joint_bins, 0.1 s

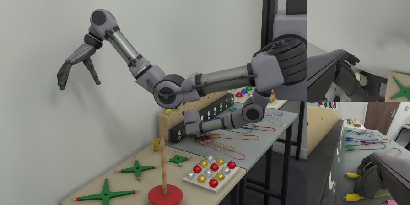R joints 15 4 56 -39 -84 152, 450 -448 -4, 33 -30 -89, -71 -70 -2, 0, tips 17 39 106, 22 55 109, 5 44 68, -11 40 60, -27 38 55. L joints 69 2 73 158 109 -166, 694 237 498, -6 9 -99, -86 -51 0, 96, tips 15 12 123, 26 -105 124, 5 -106 125, -16 -106 122, -40 -102 103. Torso joints 519. Base. Camera 63 1173 806, 35 -88 -34, -94 -34 -6

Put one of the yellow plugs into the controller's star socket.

127 128 133 128 125 126 0 128 128 128 128 128 128 128 128 127 128 128 128 128 128 128 128 128 128 128 128 128 255 128 128 128 128 128 128 128 128 128 128 128 128 128 128 128 128 128 128 128
